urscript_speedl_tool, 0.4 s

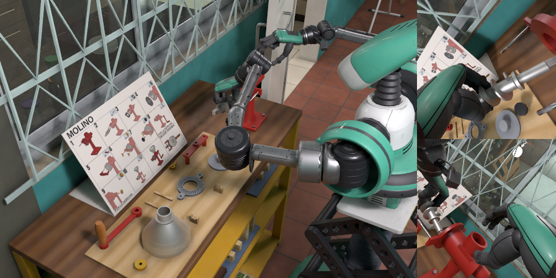R 211 741 1416, -60 80 -3, -80 -60 -5, 50, tips 15 15 124, 24 79 125, 6 80 125, -10 40 66, -21 39 59. L 58 845 1246, -7 99 -15, 88 -1 -48, 0, tips 16 -37 123, 28 -52 125, 7 -51 125, -10 -43 56, -22 -42 51. Base. Camera 1024, 0 62 79, 100 0 0

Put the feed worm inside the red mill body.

speedl(in_tool([0.000, 0.000, 0.000, 0.00, 0.00, 0.00]), a=5) # right
rq_move(122) # right
set_thumb([0.000, 0.000, 0.000]) # right
set_index([0.000, 0.000, 0.000]) # right
set_middle([0.000, 0.000, 0.000]) # right
set_ring([0.000, 0.000, 0.000]) # right
set_little([0.000, 0.000, 0.000]) # right
speedl(in_tool([0.000, 0.001, 0.001, 0.01, 0.14, -0.18]), a=5) # left
rq_move(255) # left
set_thumb([0.000, 0.000, 0.000]) # left
set_index([-0.001, 0.005, -0.002]) # left
set_middle([-0.001, 0.000, 0.000]) # left
set_ring([0.000, 0.000, 0.000]) # left
set_little([0.000, 0.000, 0.000]) # left
set_base([0.000, 0.000, 0.000])
